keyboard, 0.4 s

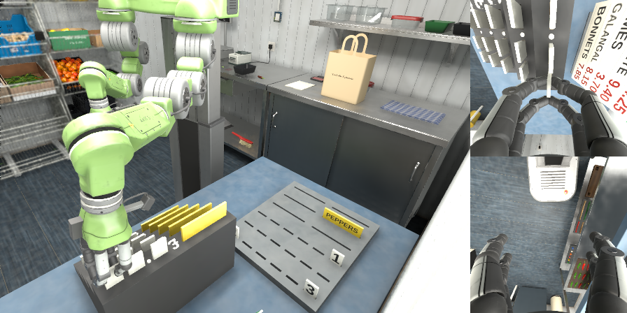R -457 515 911, 0 100 0, 83 0 -56, 126, tips 18 -74 147, 18 74 147, -18 74 147, -18 -74 147. L -218 448 321, -12 99 -11, 69 1 -72, 0, tips 18 9 146, 18 -8 147, -18 -5 145, -18 6 145. Base. Camera 678, 2 52 85, 100 -4 0

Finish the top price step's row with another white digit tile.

L> z7 thumb 0 10 3 index 0 -13 4 middle 0 -12 4 ring 0 11 4
